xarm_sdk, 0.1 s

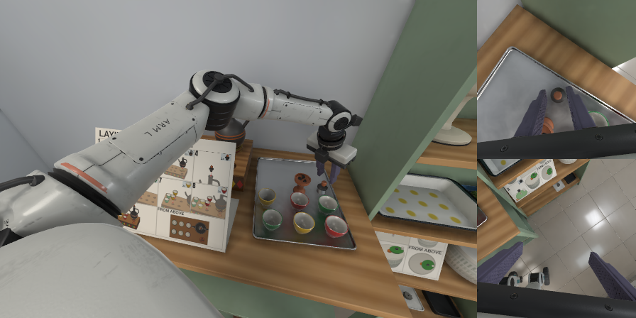R 365 -321 316, 25 -7 -97, -26 -97 0, 128. L 687 117 82, 34 -10 -93, -29 -96 0, 38. Base. Head 40 37. Camera 136 56 497, 61 52 -60, 65 -76 0
right.set_servo_cartesian([365.3, -321.3, 316.0, 179.9, -15.0, -15.1])
right.set_gripper_position(850)
left.set_servo_cartesian([687.4, 117.2, 82.0, -179.9, -21.0, -16.7])
left.set_gripper_position(250)
base.move(0.0, 0.0, 0.0)
head.move(40.2, 36.6)

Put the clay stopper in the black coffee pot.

right.set_servo_cartesian([365.4, -321.4, 316.1, 179.9, -15.0, -15.1])
left.set_servo_cartesian([686.7, 116.6, 69.5, -179.9, -21.0, -16.6])
